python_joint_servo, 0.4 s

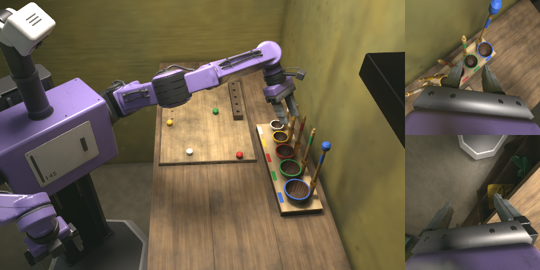R joints 158 40 38 133 -30 -76 81, 355 -161 182, 0 0 -100, 0 100 0, 94. L joints 125 0 -82 89 117 -97 122, 481 608 280, 54 2 -84, 3 -100 -1, 46. Torso joints 695. Base. Camera 930 -194 1058, -52 49 -70, 68 73 0
right.servo_j([2.754, 0.696, 0.662, 2.315, -0.516, -1.326, 1.420])
right.gripper.move(0.094)
left.servo_j([2.182, -0.007, -1.427, 1.555, 2.043, -1.690, 2.133])
left.gripper.move(0.046)
torso.move(0.695)
base.move(0.000, 0.000, 0.000)

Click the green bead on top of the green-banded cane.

left.servo_j([2.164, 0.092, -1.495, 1.826, 2.059, -1.765, 1.786])
